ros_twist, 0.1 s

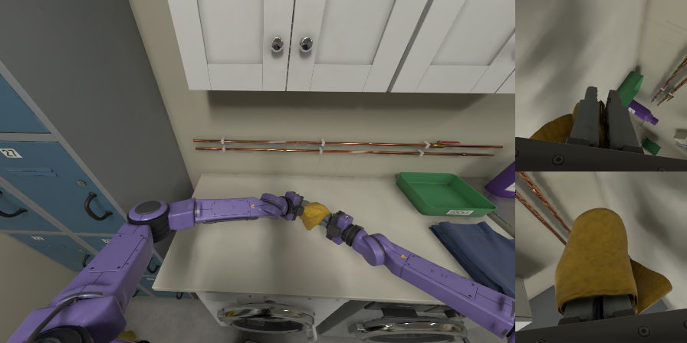R 563 -116 136, 63 75 -21, -38 6 -93, 12. L 606 -84 123, 58 -63 -51, 52 -20 83, 11. Base. Head 11 40. Camera 133 17 674, 75 15 -64, 20 -98 0

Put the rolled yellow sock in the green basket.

right_twist: {linear: {x: 0.000, y: 0.000, z: 0.000}, angular: {x: 0.00, y: 0.00, z: 0.00}}
right_gripper: {position: 0.012}
left_twist: {linear: {x: 0.000, y: 0.000, z: 0.000}, angular: {x: 0.00, y: 0.00, z: 0.00}}
left_gripper: {position: 0.006}
cmd_vel: {linear: {x: 0.000, y: 0.000}, angular: {z: 0.00}}
head: {pan: 0.00, tilt: 0.00}
